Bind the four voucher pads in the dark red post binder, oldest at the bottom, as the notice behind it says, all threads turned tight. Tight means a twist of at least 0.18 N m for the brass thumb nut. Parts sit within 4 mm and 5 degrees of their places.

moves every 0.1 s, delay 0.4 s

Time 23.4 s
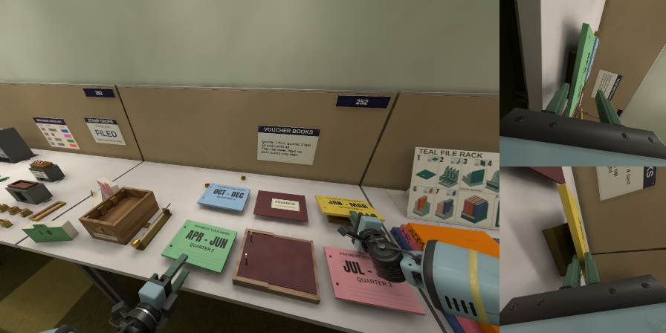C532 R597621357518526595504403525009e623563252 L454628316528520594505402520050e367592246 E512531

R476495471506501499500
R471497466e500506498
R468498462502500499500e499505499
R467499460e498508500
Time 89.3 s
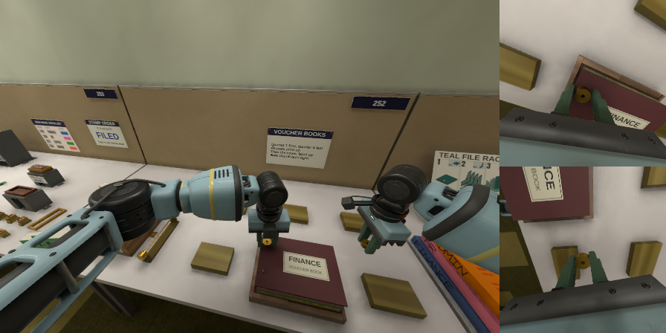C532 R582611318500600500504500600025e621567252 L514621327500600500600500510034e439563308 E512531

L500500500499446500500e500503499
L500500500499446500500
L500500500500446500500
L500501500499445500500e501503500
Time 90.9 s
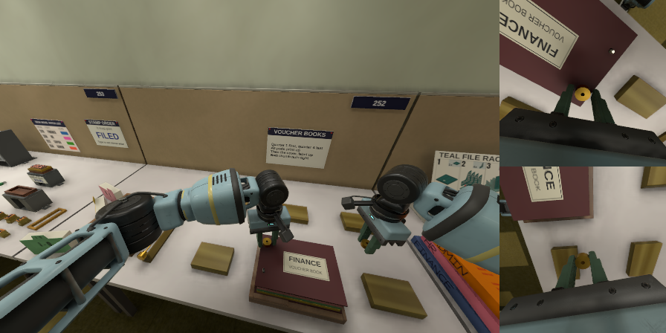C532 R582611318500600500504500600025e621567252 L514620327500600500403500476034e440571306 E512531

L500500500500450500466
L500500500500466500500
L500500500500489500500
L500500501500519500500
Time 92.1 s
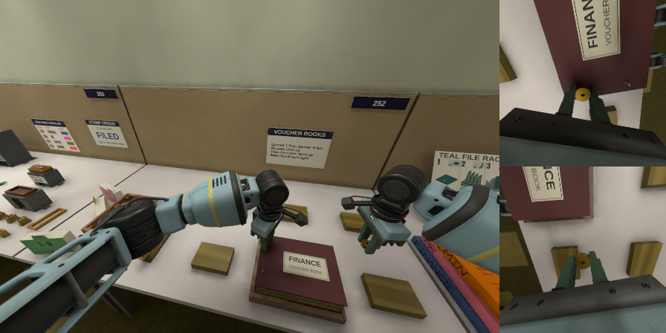C532 R582611318500600500504500600025e621567252 L514620327500600499433499426026e441573305 E512531

L501500501501555499500
L501500501501555498500e497493502
L501500501501555498500
L501500501500555498500
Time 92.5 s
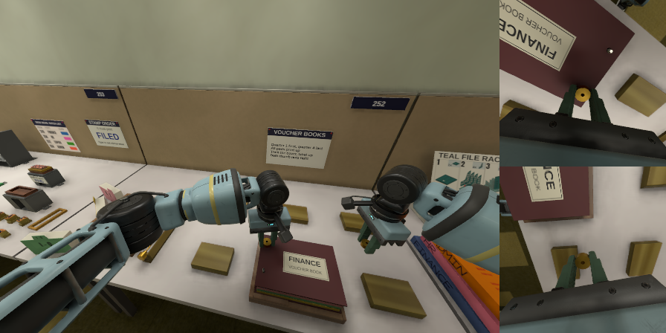C532 R582611318500600500504500600025e621567252 L514621327499600499401499490026e440570306 E512531

L501500501500554499500
L501500501500555499500e498493501
L501500501500555499500
L501500500500555499500
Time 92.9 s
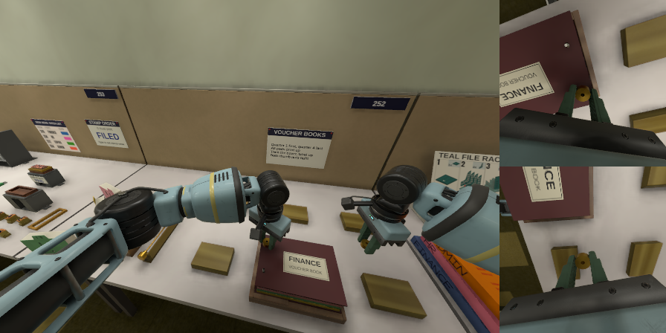C532 R582611318500600500504500600025e621567253 L514621327499600500433499574026e440567307 E512531

L501500500500555499500
L501500500500555499500e498494501
L501500500500555499500
L501500500500555499500
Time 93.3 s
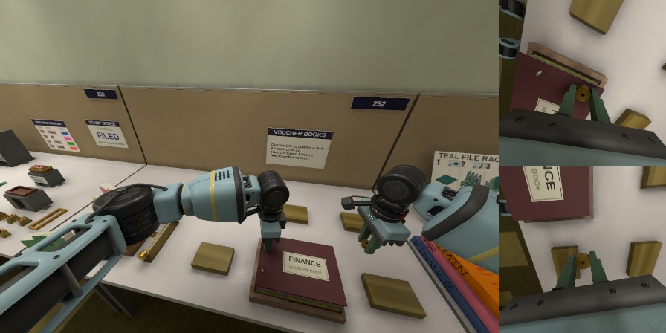C532 R582611318500600500504500600025e621567253 L514621327499600500509500600026e440565307 E512531

L501500500500555499500
L501500500500555499500e499495501
L501500500500555499500
L501500500500555499500
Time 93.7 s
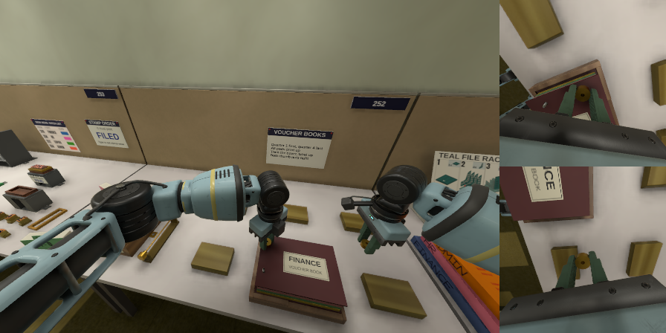C532 R582611318500600500504500600025e621567252 L514621327499600500580501560026e440563308 E512531

L501499500500555499500
L501499500500555499500e498496500
L501499500500551499500
L501499500500531499500
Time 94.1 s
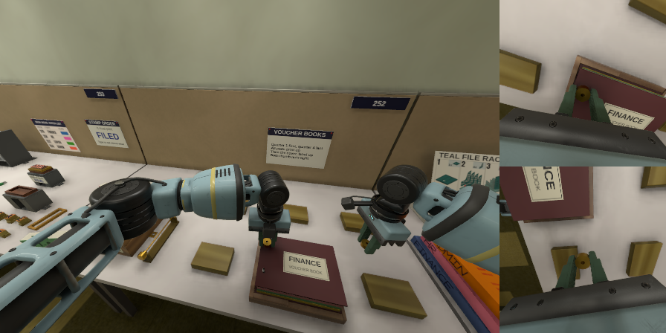C532 R582611318500600500504500600025e621567252 L514621327499600500598501481026e440561308 E512531

L501499500500512499500
hold
hold
L501499500500497499510
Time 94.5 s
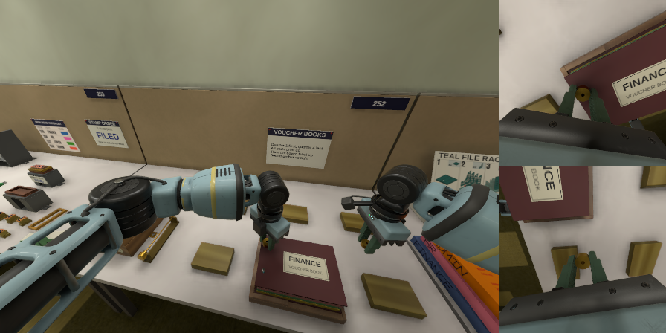C532 R582611318500600500504500600025e621567252 L514621327499600500554501416026e440561308 E512531

L501499500500492499509
L500500500499474500500
L499501500499456500500e499501500
L499501500500447500500
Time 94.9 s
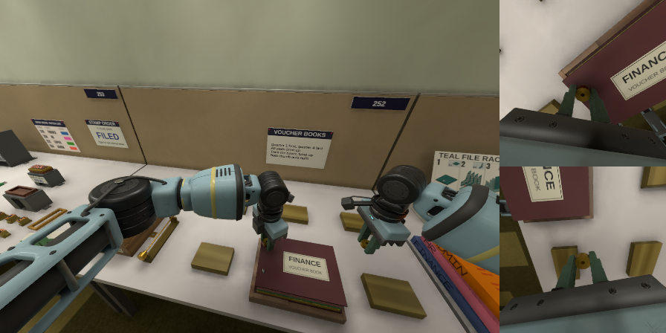C532 R582611318500600500504500600025e621567252 L514621327499600500545501411026e440561308 E512531

L499500500500446500500
L500500500499445500500e500503500
L500500500499445500500
L500500500500446500500
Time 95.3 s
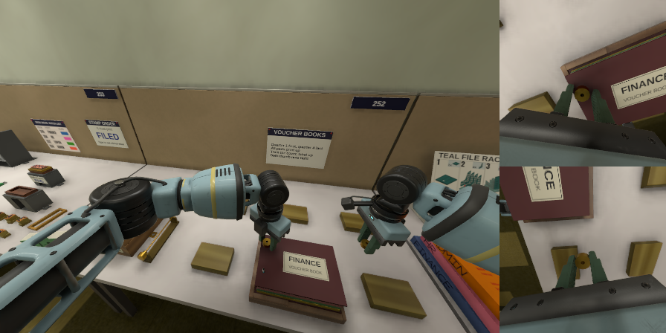C532 R582611318500600500504500600025e621568252 L515621327500600500568500427035e440561308 E512531

L500500500500446500500e500502499
L500501500499446500500
L500500500499446500500
L500501500499446500500
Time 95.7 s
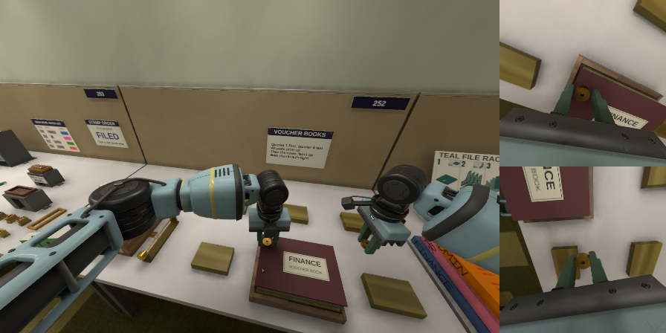C532 R582611318500600500504500600025e621567252 L514620327500600500600500510035e439562308 E512531

L500500500499446501500e500502500
L500500500499446501500
L500499500500445500500
L500500500500446500500
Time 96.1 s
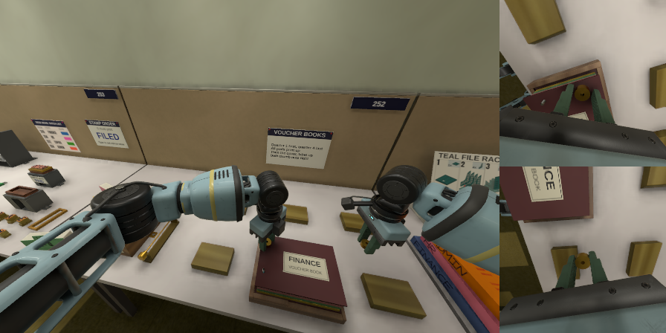C532 R582611318500600500504500600025e621568252 L514621327500600500561500579035e439565307 E512531

L499501500499446500500e500503499
L500500500499446500500
L500500500500446500500
L500501500500445501500
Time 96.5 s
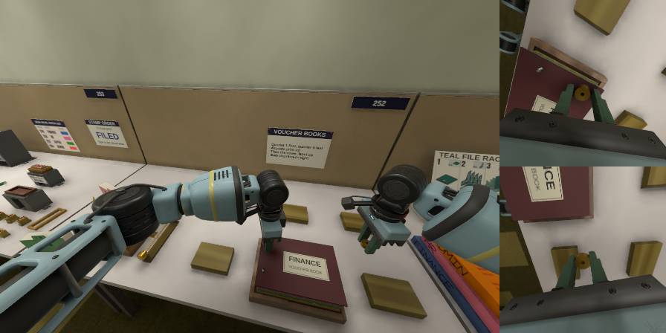C532 R582611318500600500504500600025e621567252 L514620327500600500483500598035e439566307 E512531

L500500500499446500500e501505499
L500500500499446500500
L500499500500446500500
L500500500500446500500
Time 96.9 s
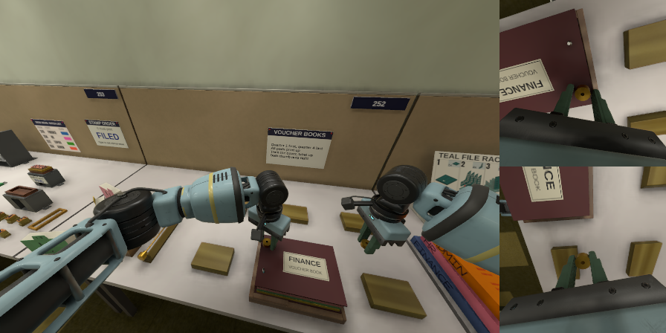C532 R582611318500600500504500600025e621567252 L514621327500600500416500554035e440569307 E512531

L500500499499446500500e501506499
L500500500499445500500
L500500500500445500500
L500501500500446500500e502507498
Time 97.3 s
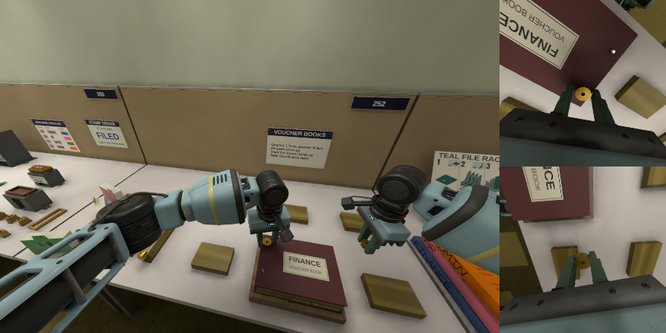C532 R582611318500600500504500600025e621567252 L514621327500600500403500476035e440571306 E512531

L500500500500449501466
L500500500499467500500
L500500500500489500500
L500500501500519500500
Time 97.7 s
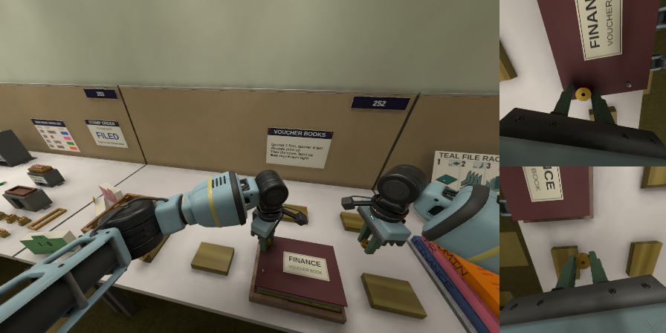C532 R582611318500600500504500600025e621567252 L514620327500600500452500412035e440575305 E512531

L500500501500543500500
L500500501501553500500e497490503
L500500501501555499500
L500500501501555499500
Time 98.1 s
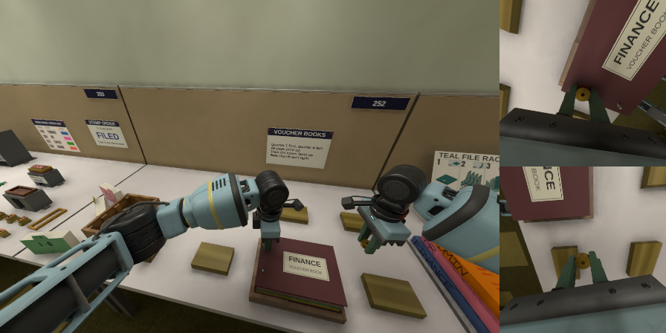C532 R582611318500600500504500600025e621567252 L514620327500600500499500400024e441576304 E512531

L500500501501555499500e497491502
L500500501501555499500
L500500501501555499500
L500500501501555499500
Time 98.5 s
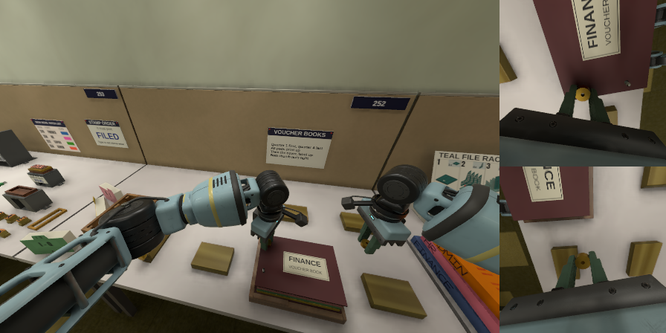C532 R582611318500600500504500600025e621567252 L514621327500600500433499426024e441573305 E512531

L500500501501556498500e496494502
L500500501500555498500
L501500501500555498500
L501500501500554498500e498493502
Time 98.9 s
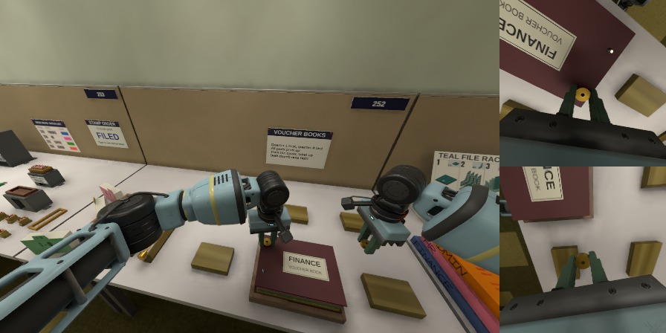C532 R582611318500600500504500600025e621568252 L514621327499600500401499489024e440570306 E512531

L501500500500555498500
L501500500500555498500
L501500500500555499500
L501500500500556499500e498494501
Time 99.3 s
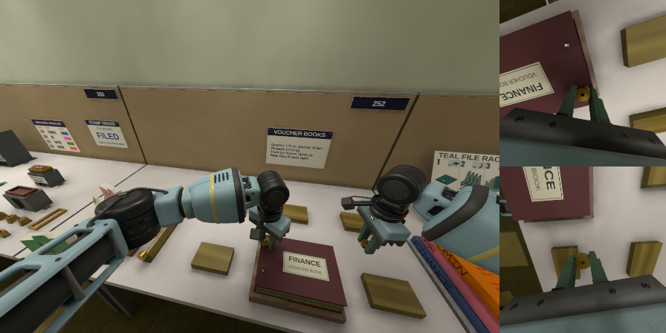C532 R582611318500600500504500600025e621567253 L514621327499600500425499566024e440568307 E512531

L501500500500556499500
L501500500500555499500
L501500500500555499500
L501500500500555499500e498496500
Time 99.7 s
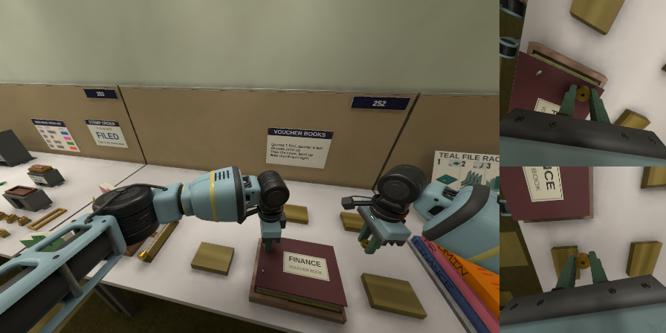C532 R582611318500600500504500600025e621567252 L514621327499600500509500600024e440565307 E512531

L501500500500555499500
L501500500500555499500
L501500500500555499500e499495501
L501500500500555499500
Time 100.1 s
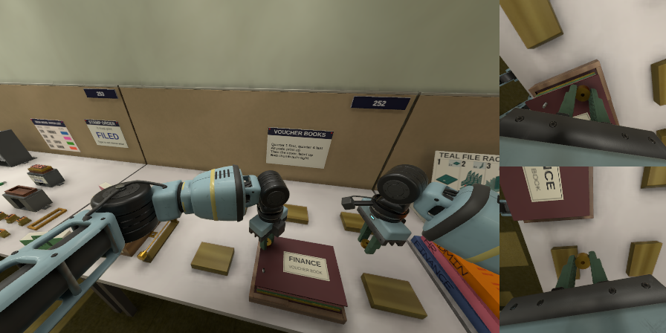C532 R582610318500600500504500600025e621567252 L514620327499600500580500560024e440563308 E512531

L501500500500555499500
L501500500500555499500
L501500500500551499500e498497500
L501500500500532499500
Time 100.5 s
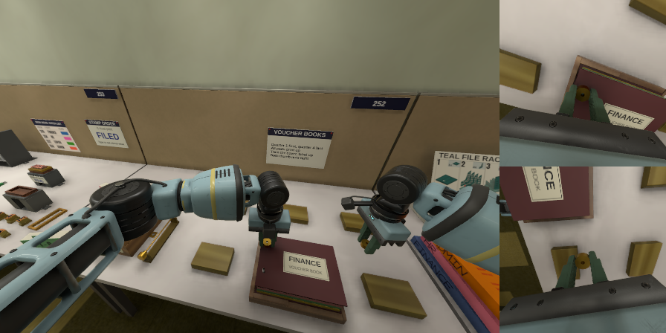C532 R582611318500600500504500600025e621567252 L514621327499600500598501481024e440562308 E512531

hold
hold
hold
L501500500500498499510
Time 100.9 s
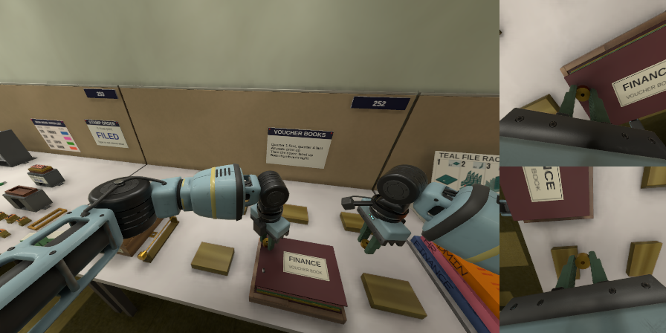C532 R582611318500600500504500600025e621567252 L514621327500600500554500416024e440560308 E512531

L501500500500493499500
L500500500499474499500
L499500500499455500500
L499500501500447500500e500501500
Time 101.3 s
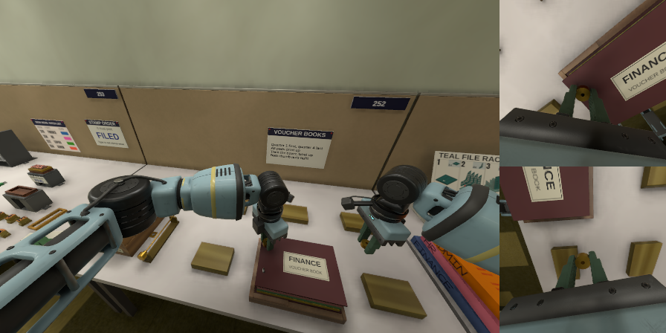C532 R582611318500600500504500600025e621567252 L514621327500600500546500411024e440560308 E512531

L500500500500446500500
L500500500499446500500
L500501500499445500500e500502500
L500500500499446501500
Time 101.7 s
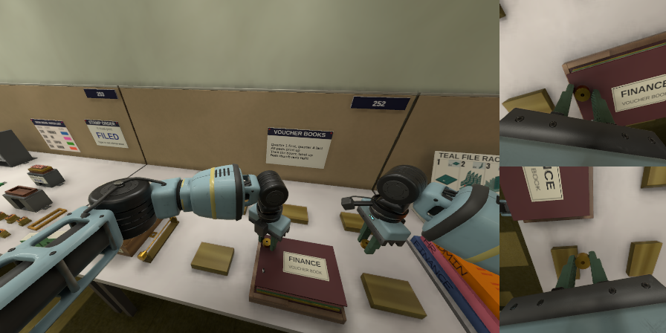C532 R582611318500600500504500600025e621567252 L514621327500600500581500442034e439561308 E512531

L500500500499446501500
L500500500500446500500
L500500500500445500500e499503499
L500500500500445500500
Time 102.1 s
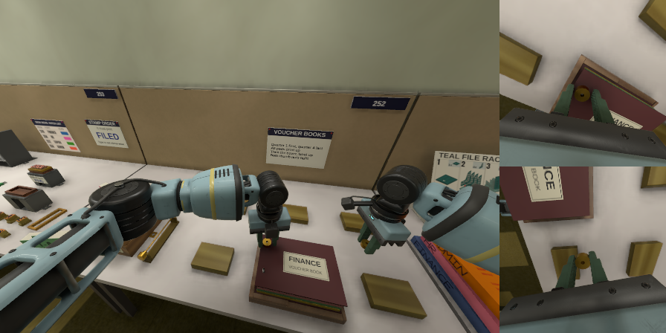C532 R582611318500600500504500600025e621567252 L514621327500600500598500520034e439562308 E512531

L500500500499446500500
L500501499499446500500e500504500
L500500500499446500500
L499500500499446500500
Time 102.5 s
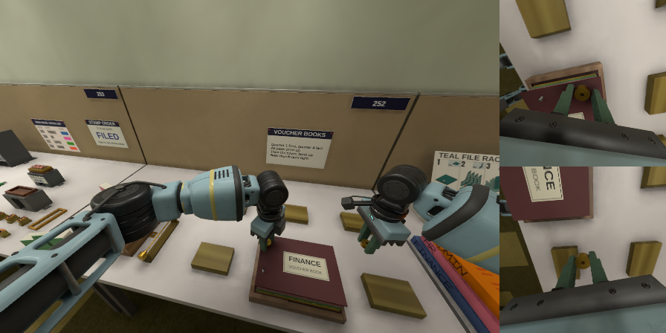C532 R582611318500600500504500600025e621568252 L514621327500600500552500585034e439564308 E512531

L499499500500446501500
L500500500500446501500e501503499
L501500500499446500500
L500500500499445500500
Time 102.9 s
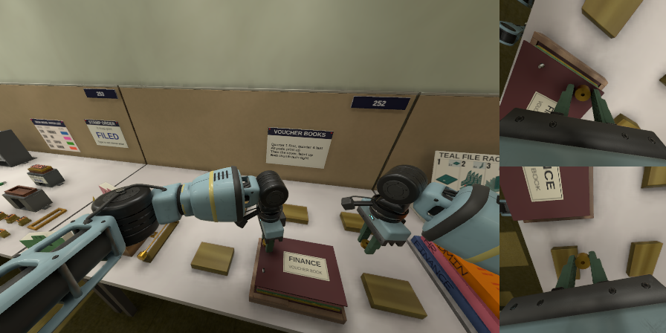C532 R582611318500600500504500600025e621567252 L514621327501600500473500596034e439566307 E512531

L500501500500445500500
L500500500500446500500e500504499
L500500500500446500500
L500500500500446500500
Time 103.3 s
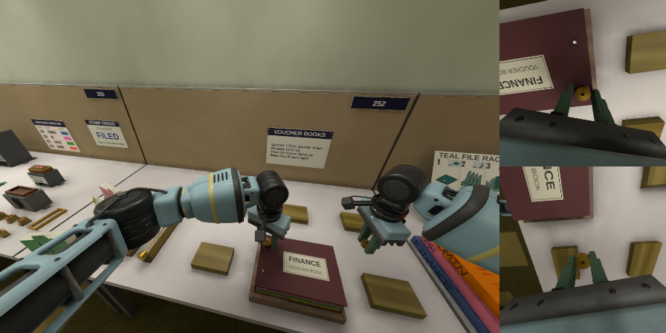C532 R582611318500600500504500600025e621567252 L514621327500600500411500546034e440568307 E512531

L500501499499446500500
L500500500499446500500e501505499
L500500500500445500500
L500500500500445500500
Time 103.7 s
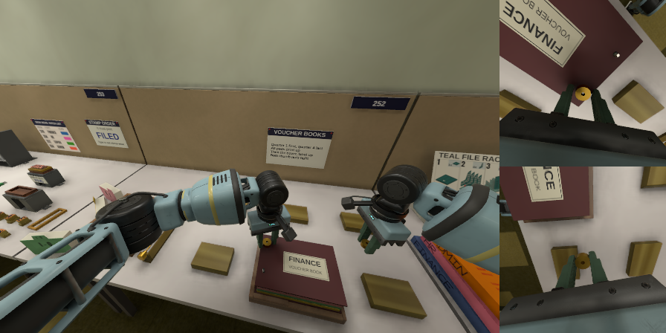C532 R582611318500600500504500600025e621567252 L514621327500600500406500466034e440571306 E512531

L500500500499449500466
L499500500499467500500
L500500500500489500500
L500500501501519500500e499493502
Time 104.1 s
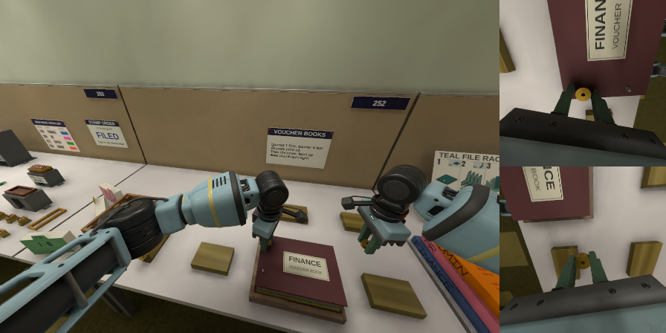C532 R582611318500600500504500600025e621567252 L514621327500600500461500408034e440574305 E512531

L500500500501543500500
L500500500501553500500
L500500501501555500500
L500500501502555499500e497490503
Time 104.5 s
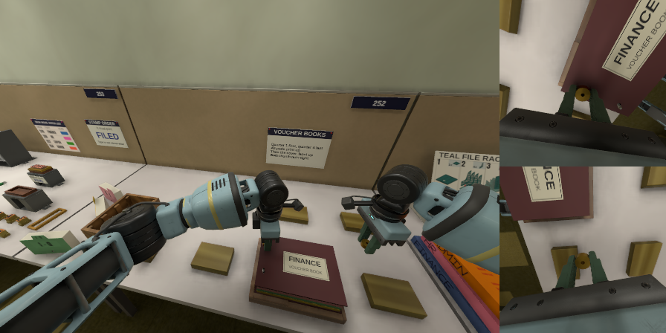C532 R582611318500600500504500600025e621567252 L514621327500600499499499400026e441577304 E512531

L500500501502555499500
L500500501501555499500
L500500501501555499500
L500500501501555498500e497493502
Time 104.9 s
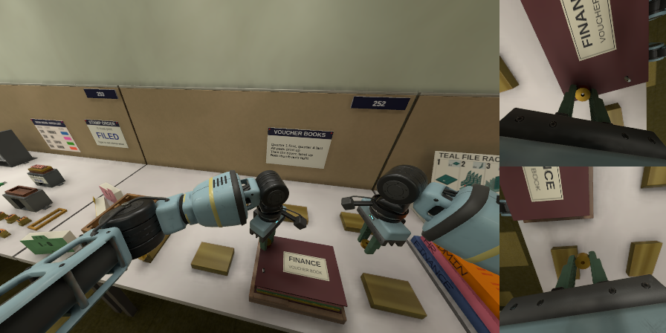C532 R582611318500600500504500600025e621567252 L514621327500600499426499433026e441574305 E512531

L500500501501556498500
L500500501501555498500
L501500500501555498500e497493502
L501500500500555498500
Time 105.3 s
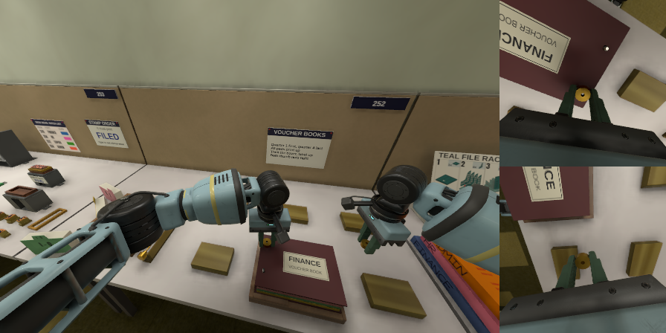C532 R582611318500600500504500600025e621567252 L514621327499600499400499510026e441570306 E512531

L501500500500555498500
L501500500500555498500
L501500500500555498500
L501500500500555499500e498494501
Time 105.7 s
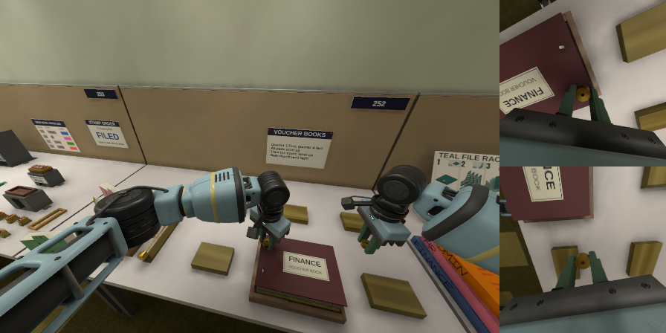C532 R582611318500600500504500600025e621567252 L514621327499600500441499580026e440567307 E512531

L500500500500555499500
L501500500500555499500
L501500500500555500500
L501500500500555500500e501493501
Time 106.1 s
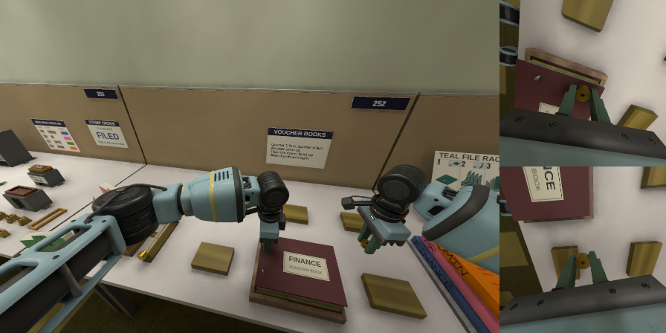C532 R582611318500600500504500600025e621567252 L514621327500600500519500598026e440565307 E512531

L501500500500555499500
L501500500500555499500
L501500500500555499500
L501500500501555499500e499496500
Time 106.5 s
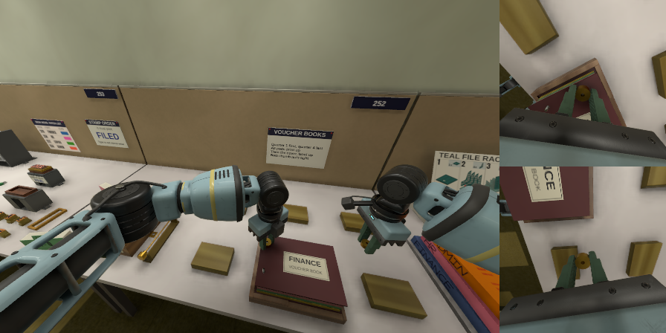C532 R582611318500600500504500600025e621567252 L514621327500600500580500560026e440564308 E512531

L501500500501555499500
L501500500501555499500
L501500500501551499500
L501500500500532499500
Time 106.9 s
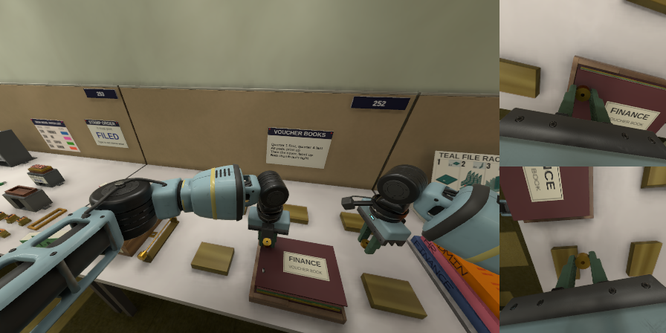C532 R582611318500600500504500600025e621567252 L514621327500600500596500471026e440562308 E512531

hold
L501500500500502499500
hold
hold
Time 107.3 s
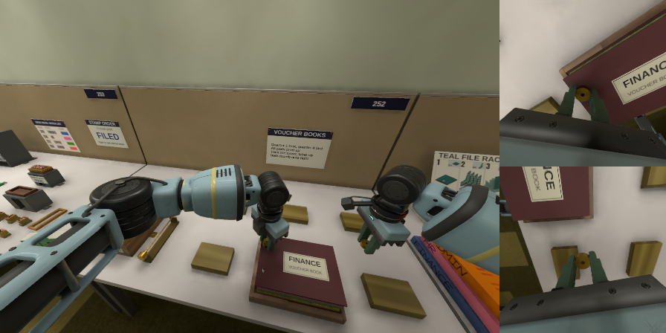C532 R582611318500600500504500600025e621568252 L514621327499600500549500413026e440561308 E512531

L500500500500498499510
L500500500500492499509e498497501
L500500500500475499500
L500499500500457500500
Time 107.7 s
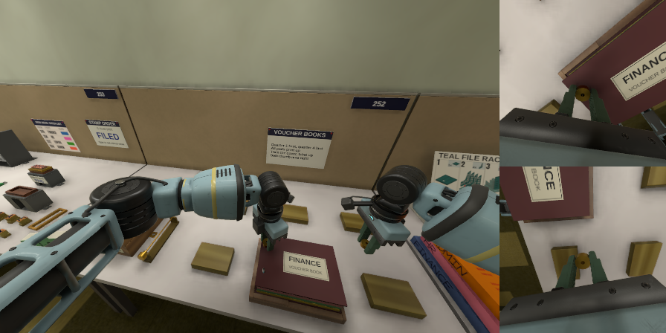C532 R582611318500600500504500600025e621568252 L514621327499600500545500411026e440561308 E512531

L500500500500449500500
L500501501500448500500e498502499
L499500500499448500500
L500500500499448500500
